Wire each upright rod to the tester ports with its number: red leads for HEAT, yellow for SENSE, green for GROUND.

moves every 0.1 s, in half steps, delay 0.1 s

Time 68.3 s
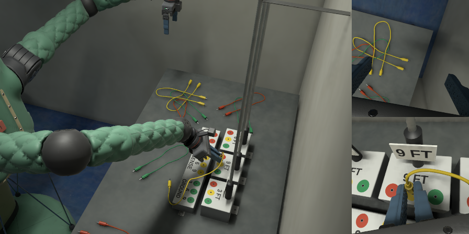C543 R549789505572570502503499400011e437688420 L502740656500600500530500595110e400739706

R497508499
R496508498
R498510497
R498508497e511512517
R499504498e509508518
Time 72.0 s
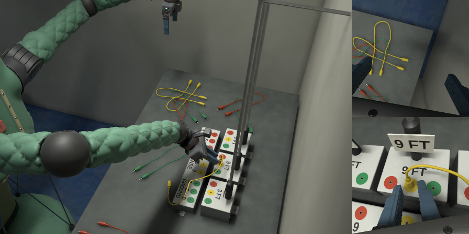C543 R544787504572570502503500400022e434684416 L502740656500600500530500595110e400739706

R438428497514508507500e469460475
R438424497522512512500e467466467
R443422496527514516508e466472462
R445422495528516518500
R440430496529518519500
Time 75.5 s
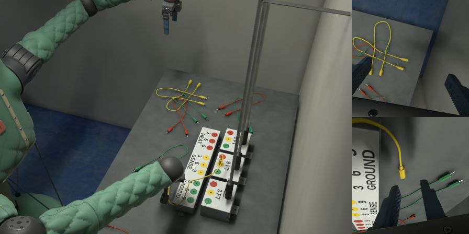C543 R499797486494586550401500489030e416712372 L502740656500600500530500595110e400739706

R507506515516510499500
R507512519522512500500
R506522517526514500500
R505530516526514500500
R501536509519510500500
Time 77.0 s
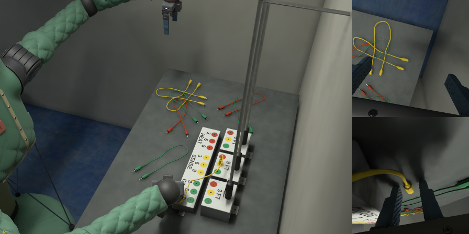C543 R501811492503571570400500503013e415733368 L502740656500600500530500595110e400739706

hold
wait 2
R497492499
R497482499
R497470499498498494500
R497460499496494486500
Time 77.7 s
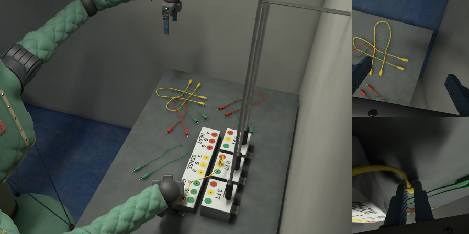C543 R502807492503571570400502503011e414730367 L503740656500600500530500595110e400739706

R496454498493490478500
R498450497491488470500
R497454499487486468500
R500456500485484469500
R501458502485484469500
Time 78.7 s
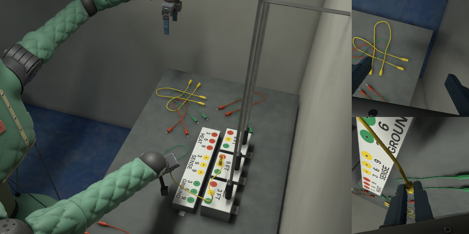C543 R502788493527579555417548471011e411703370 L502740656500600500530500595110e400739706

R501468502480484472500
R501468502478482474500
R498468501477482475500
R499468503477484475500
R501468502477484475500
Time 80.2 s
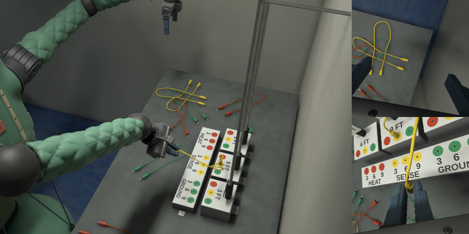C543 R510775500561577519483536408011e417670397 L503740656500600500530500595110e400739706

R519516507469486484500
R519524500469486484500e532496560
R518530495468486487500
R515530493472488490500
R513528494481492493500e532534520
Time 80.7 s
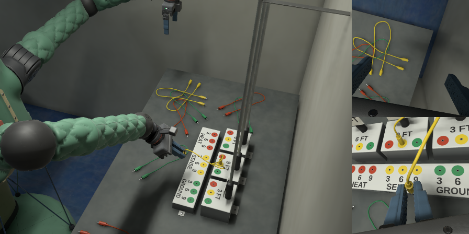C543 R516781501569572505500507400011e423669410 L503740656500600500530500595110e400739706

R510520494490496495500e528546499
R506512494e520540494 L498496497
R501504497e513526499
R497498499500500500500e510514505
Re508506509
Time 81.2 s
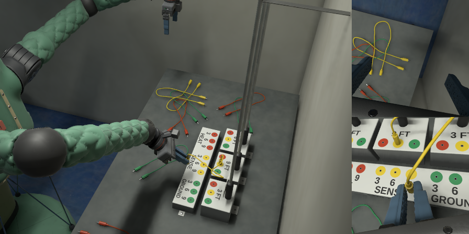C543 R518786500571570502503500400011e426675408 L503740656500600500530500595110e400739706

hold
hold
hold
hold
hold
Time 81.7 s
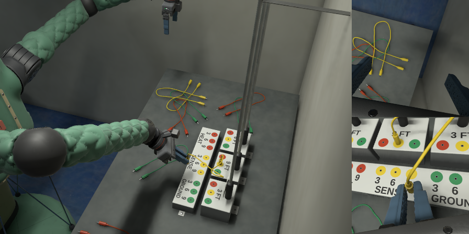C543 R518786500571571502503500400011e426675408 L503740656500600500530500595110e400739706

hold
hold
hold
R506502498
R514506500
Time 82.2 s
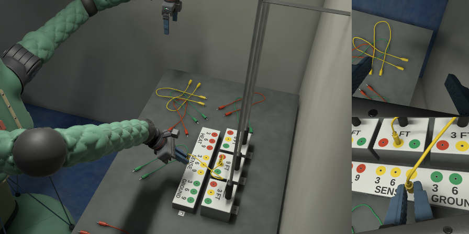C543 R519786500571571502503500400011e426676408 L502740656500600500530500595110e400739706

R524514501499500498500
R534520502
R540522500e528532525
R538520500e526530526
R528520499499500498500e523530521
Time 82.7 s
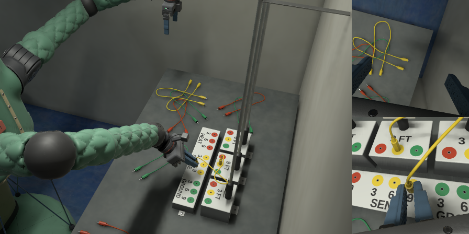C543 R529793500571570502503499400011e431681412 L503740656500600500530500595110e400739706

R517518501e521528518
R507510500
R501506497
R498506497
R497508499
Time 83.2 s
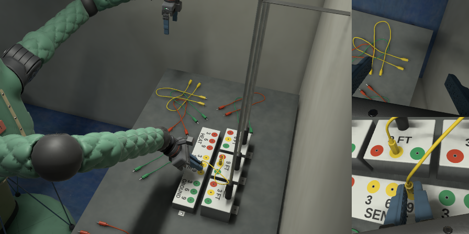C543 R531796501572570501503499400011e433685413 L503740656500600500530500595110e400739706

R497508499
R497508499
R497510499
R497508499
hold
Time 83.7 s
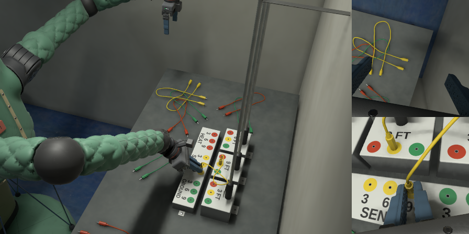C543 R531799501572570501503499400011e434688413 L503740656500600500530500595110e400739706

R497502499
hold
hold
R499506498501500502500
R499512498500500504500e512530500
R500514500e513540494
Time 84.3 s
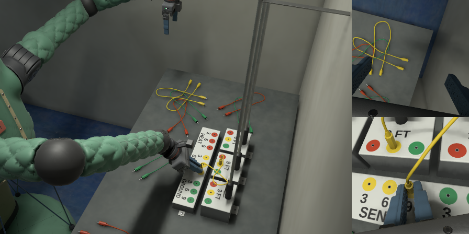C543 R531800501571570501503499400012e434689412 L502740656500600500530500595110e400739706

R499520498500500504500e514542496
R500526500500500507500e514534503
R500530500501500509500e515526512
R500532500
hold
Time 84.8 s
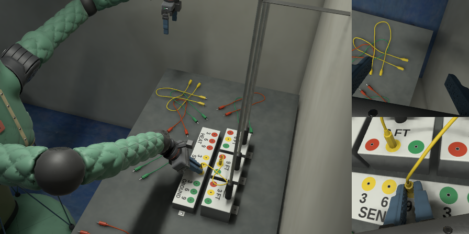C543 R531800501571570501503499400012e435694410 L502740656500600500530500595110e400738706

hold
hold
R499516498500498504500
R499506498500498500500
R497498499
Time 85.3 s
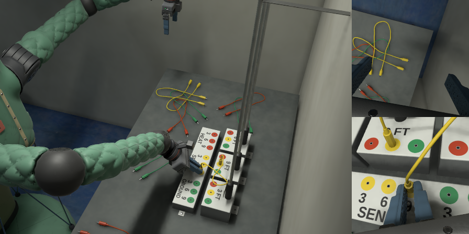C543 R531801501571570502503499400011e435694409 L503740656500600500530500595110e400738706

R497494499500500500500
hold
hold
hold
hold
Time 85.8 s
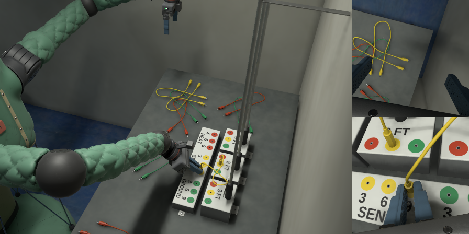C543 R531801501571570502503499400011e435694409 L503740656500600500530500595110e400739706

hold
R497496499499500498511
hold
R497496499502500499500
hold
R496494498e505500511
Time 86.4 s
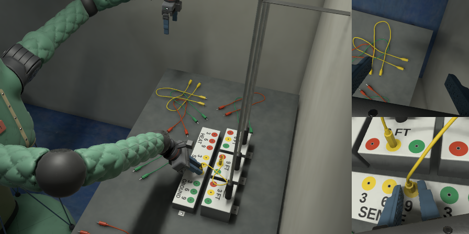C543 R531800501571570502503499400022e435694408 L502740656500600500530500595110e400739706

R489490498
R480480499
R468470499
R456456498498500504500e487466501
R446448497495498508500e480448506
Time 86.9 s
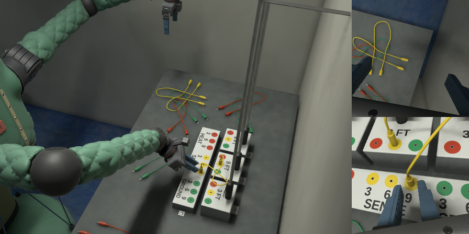C543 R525794500571571501503499400022e431687407 L503740656500600500530500595110e400739706

R438440499490496511500e475436513
R431440504487496518500e474430522
R428442510485494524508e475428531
R424446515483492530500e477432538
R422454519483492532500
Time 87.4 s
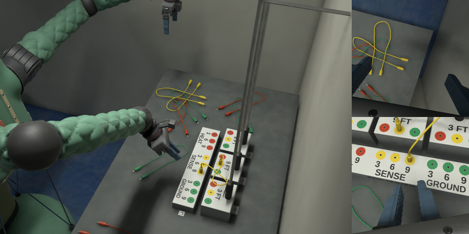C543 R506779502557582495509488401024e422667411 L502740656500600500530500595110e400739706

R418456524481490534500
R416458528482488535500
R415456531482488535500
R417458527485488536500e503486531
R419460529486488537500e507492529
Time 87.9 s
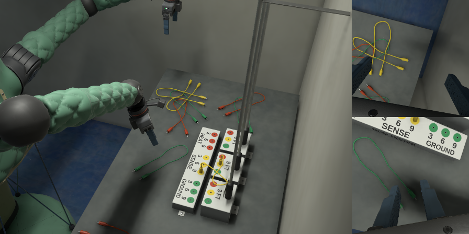C543 R484768510530594485525477406030e417657417 L503740656500600500530500595110e400738706

R429474527488488536500e517508527
R445492521488488536500
R466514514490488537500
R487538509493488538500
R504560502492488536500
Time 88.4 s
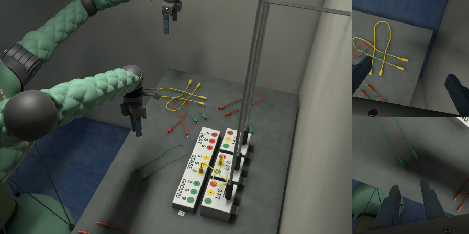C543 R473771515496597477545481413030e424663422 L503740656500600500530500595110e400738706

R513574499492488536500
R513578499495488537500
R508578497497488535500e558592534
R503568498499490532500e548582534
R499558498498492527500
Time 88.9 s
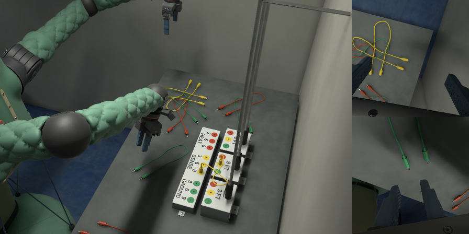C543 R476791515467590471558495419030e438685429 L503740656500600500530500595110e400739706

R497540499499494520500
R499528498499496513500
R499514498500498507500
hold
hold
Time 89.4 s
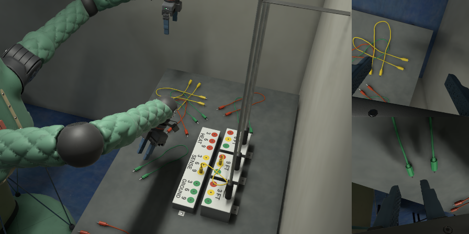C543 R476797515460586470561500420030e442693431 L503740656500600500530500595110e400739706

hold
hold
R495504496498498501500
R491512494494498506500
R487522491491500513500
R485530488487498518500
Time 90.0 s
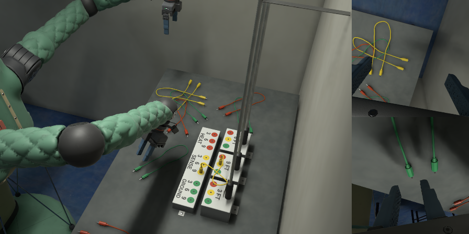C543 R475800514456583466561500421030e444696433 L502740656500600500530500595110e400739706

R484536486484498520500
R484538486485498517500
R486532490490498514500
R491522494494500509500
R493512497
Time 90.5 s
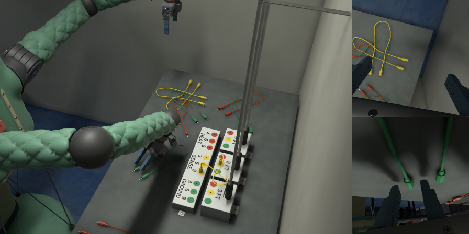C543 R472810511445571457562501422030e448705439 L503740656500600500530500595110e400739706

R496506498498500501500
hold
hold
R499498498500500500469
hold
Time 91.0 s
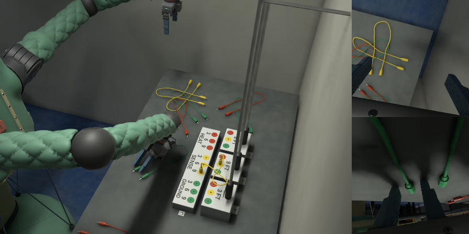C543 R471811511445571456562500422029e448706440 L503740656500600500530500595110e400739706

hold
hold
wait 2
R497490499
R497480499501500497500
R499466498500500493500
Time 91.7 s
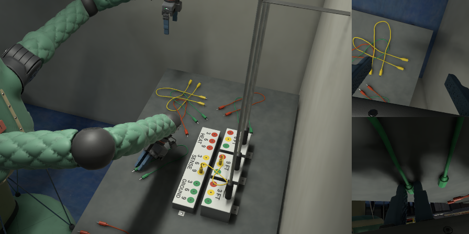C543 R471810511445571456562500422011e448705440 L503740656500600500530500595110e400739706

R499452498501502487500e491462504
R502444499500502478500
R508438497501504471500
R517442494503506467500
R528444489503506465500
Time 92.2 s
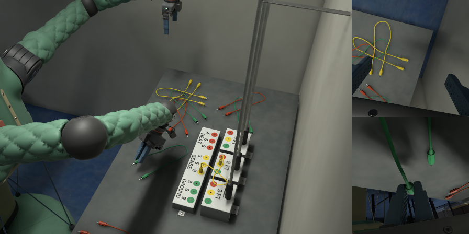C543 R473796511458580458559489420011e441688436 L502740656500600500530500595110e400739706

R536450489504506462500
R541454490506508461500
R545454488507508462500
R544456486508508464500
R544456486510508463500
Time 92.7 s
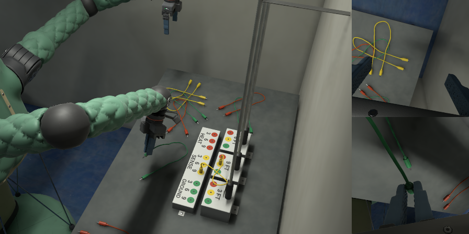C543 R484784508486592464547474416011e433673429 L503740656500600500530500595110e400739706

R543456489510508463500e476464489
R545460488511508465500e479470490
R548464486512510464500
R550476485515510464500
R557480485515508464500
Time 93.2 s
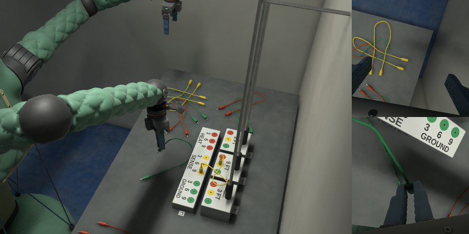C543 R497774505516595474529470409011e425664423 L502740656500600500530500595110e400739706

R557488485516508466500
R559492484518508465500
R560496483518508465500e500508486
R557496485519508466500e504512488
R557496485522508467500e506520484
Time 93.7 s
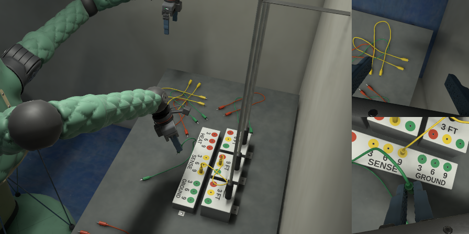C543 R514772501544589486513478403011e423664417 L503740656500600500530500595110e400739706

R557498482522506467500
R553506483520506468500
R547516484520504473500
R539522487516502478500
R528524489514502484500e523550488
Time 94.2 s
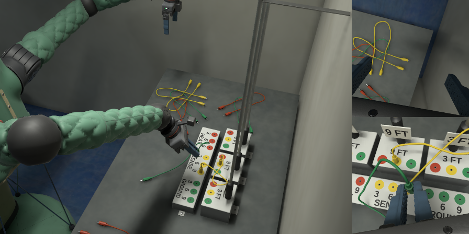C543 R529775496566575499504495400011e425673408 L503740656500600500530500595110e400739706

R517518494508502490500
R509510496
R502504496
hold
hold
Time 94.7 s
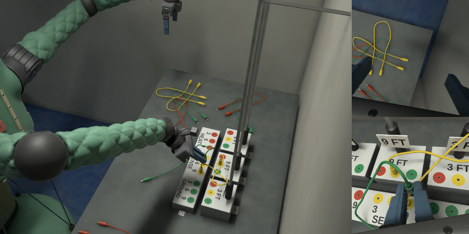C543 R533779495571571502503499400011e426677407 L503740656500600500530500595110e400739706

hold
R504502500
R514506500
R526512500
R535518499501500497500e528530525
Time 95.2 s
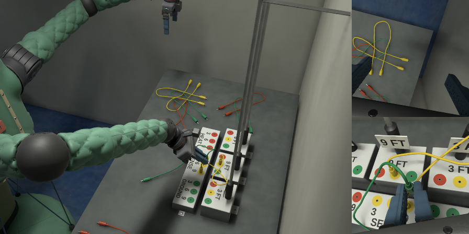C543 R537781495571571502503499400011e428679408 L503740656500600500530500595110e400739706

R539522501e530534528
R535520503e529536527
R528520499e526534522
R518516498e521528518
R506512498502500499500e516522514
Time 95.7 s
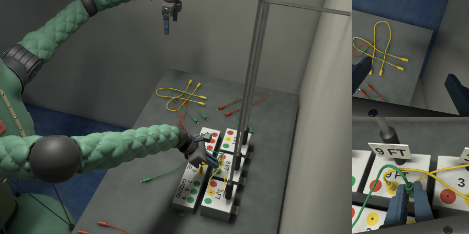C543 R546788496571570502503499400011e433685412 L503740656500600500530500595110e400739706

R500506500e514520510
R497506499e512520507
R497508499e512518511
R499510498
R499510498
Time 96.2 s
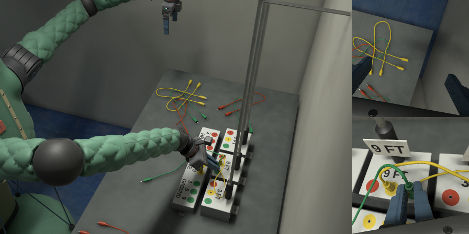C543 R546790496571570502503500400011e434688412 L503740656500600500530500595110e400739706

R497512499
R497514499499500503500
R497516499
R499520498500500504500e516538502
R499526498500500507500e517548496
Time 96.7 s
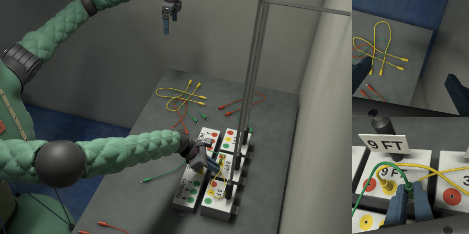C543 R546793496571570502503500400011e435691411 L502740656500600500530500595110e400739706

R499528498500500507500e516546499
R499530498500500507500
hold
hold
R497518499500500504500
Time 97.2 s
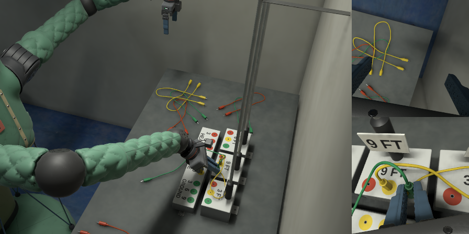C543 R546793496571570502503500400011e435695409 L502740656500600500530500595110e400738706

R497506499499500503500
R497500499501500502500
R496492498500500500500
hold
R497496499
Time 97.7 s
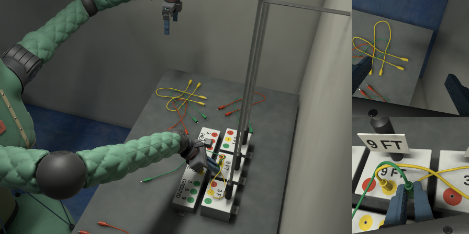C543 R546793496572570502503500400011e435695408 L503740656500600500530500595110e400739706

hold
hold
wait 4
R494496499
hold
hold
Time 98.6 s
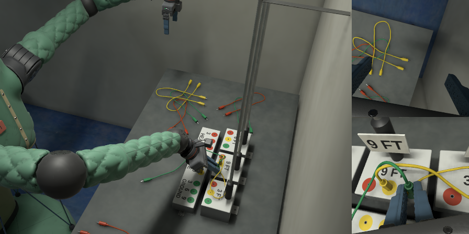C543 R546793496572570502503500400011e435694408 L503740656500600500530500595110e400739706

R496502500499500503500
R497506499500500504500
R497512499
R497518499500500504500e511516514
R497522499500500507500e513514520
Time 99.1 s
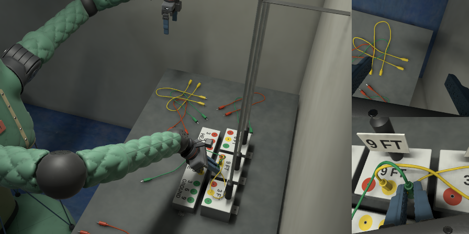C543 R546793496571570502502500400011e435695409 L502740656500600500530500595110e400739706

R497526499e514518517
Re512518516
hold
hold
hold
R497516499500498504500
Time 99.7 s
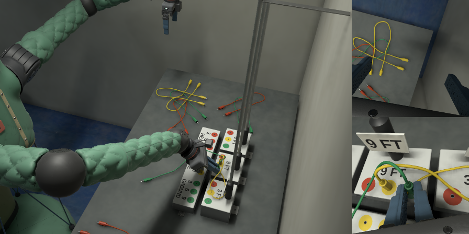C543 R546793496571571502502500400011e435695409 L502740656500600500530500595110e400738706

R496506500499498503500
R494500499500500500500
R496494500
hold
hold
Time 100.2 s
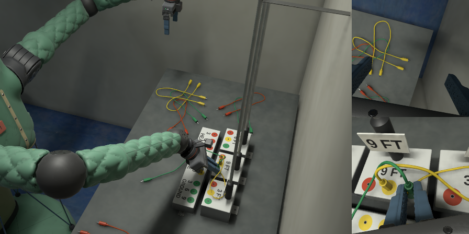C543 R546793496571570502503500400011e435694408 L503740656500600500530500595110e400739706

R496498500
hold
hold
R494490499
R494482499502500499500
